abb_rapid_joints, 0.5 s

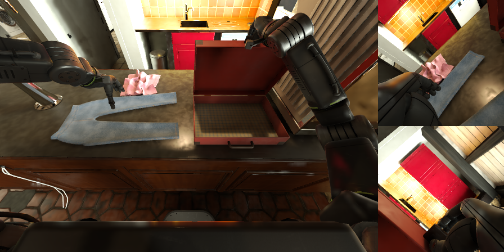R joints 69 42 -41 99 24 -63 42, 679 -231 378, 67 0 -74, 74 0 67, 10, tips 13 29 104, 17 52 105, 3 52 105, -10 53 103, -23 56 92. L joints -27 130 22 117 83 -41 60, 513 279 235, 0 0 -100, -100 0 0, 81, tips 13 10 103, 18 -89 104, 3 -90 105, -11 -90 102, -24 -88 86. Torso joints 848. Base. Head 0 52. Camera 125 1 551, 62 0 -79, 0 -100 0
T_ROB_R: MoveAbsJ [68.7,42.0,-41.5,99.4,24.4,-63.5,41.8], vmax, fine, tool0;
T_ROB_R: g_MoveTo 10.1;
T_ROB_R: Set_thumb [13.0,29.4,104.2];
T_ROB_R: Set_index [17.3,51.9,105.2];
T_ROB_R: Set_middle [3.1,52.3,105.2];
T_ROB_R: Set_ring [-10.1,52.8,102.5];
T_ROB_R: Set_little [-23.1,55.7,92.1];
T_ROB_L: MoveAbsJ [-27.1,129.9,22.0,117.3,83.3,-40.6,60.1], vmax, fine, tool0;
T_ROB_L: g_MoveTo 80.6;
T_ROB_L: Set_thumb [12.6,10.3,103.3];
T_ROB_L: Set_index [17.7,-89.0,104.3];
T_ROB_L: Set_middle [3.3,-89.5,105.2];
T_ROB_L: Set_ring [-10.6,-90.1,102.1];
T_ROB_L: Set_little [-23.7,-87.9,85.7];
Set_torso [848.0];
Set_base [0.0,0.0,0.0];
Set_head [0.1,51.9];

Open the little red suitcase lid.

T_ROB_R: MoveAbsJ [76.1,33.2,-43.9,79.1,28.4,-59.9,33.3], vmax, fine, tool0;
T_ROB_R: g_MoveTo 23.7;
T_ROB_R: Set_thumb [11.0,15.6,106.3];
T_ROB_R: Set_index [17.3,51.8,105.1];
T_ROB_R: Set_ring [-11.2,52.3,101.7];
T_ROB_R: Set_little [-22.8,51.5,91.0];
T_ROB_L: MoveAbsJ [-27.4,130.1,22.2,117.0,83.7,-40.6,59.9], vmax, fine, tool0;
Set_base [-0.1,0.0,0.0];
